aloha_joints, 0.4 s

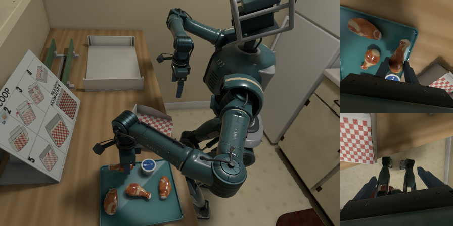R joints 102 8 -83 115 -76 93 -92, 278 39 131, -1 -1 -100, 33 -94 1, 110. L joints 103 86 -102 108 91 -91 46, 376 447 59, 0 0 -100, 41 -91 0, 38. Torso joints 342. Base. Camera 225 865 737, 6 -73 -68, -98 -18 12
[1.803, 1.506, -1.782, 1.883, 1.586, -1.586, 0.801, 0.35, 1.772, 0.133, -1.456, 1.999, -1.320, 1.621, -1.598, 1.00, 0.342, 0.000, 0.000, 0.000]

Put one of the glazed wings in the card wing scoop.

[1.804, 1.385, -1.703, 2.020, 1.644, -1.644, 0.841, 0.33, 1.772, 0.133, -1.456, 1.999, -1.320, 1.621, -1.598, 1.00, 0.342, 0.000, 0.000, 0.000]
